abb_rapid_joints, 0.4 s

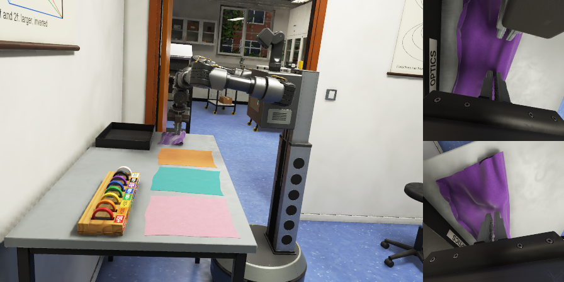R joints 103 19 -111 100 -59 11 86, 525 -82 52, 1 22 -97, -100 5 0, 6. L joints 99 8 -104 89 -64 11 81, 531 4 50, 0 -22 -97, -100 5 -1, 6. Torso joints 688. Base. Camera 546 1766 464, -11 -96 -25, -99 9 9
T_ROB_R: MoveAbsJ [103.0,18.8,-110.5,100.3,-58.8,10.5,85.6], vmax, fine, tool0;
T_ROB_R: g_MoveTo 6.0;
T_ROB_L: MoveAbsJ [98.7,8.1,-103.9,89.5,-64.4,10.7,80.7], vmax, fine, tool0;
T_ROB_L: g_MoveTo 6.2;
Set_torso [688.2];
Set_base [0.0,0.0,0.0];

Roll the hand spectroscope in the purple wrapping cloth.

T_ROB_R: MoveAbsJ [102.2,18.7,-110.8,99.9,-58.5,10.0,85.2], vmax, fine, tool0;
T_ROB_R: g_MoveTo 8.0;
T_ROB_L: MoveAbsJ [98.0,8.0,-104.2,89.2,-64.1,10.2,80.5], vmax, fine, tool0;
T_ROB_L: g_MoveTo 8.1;
Set_base [0.2,0.0,0.0];
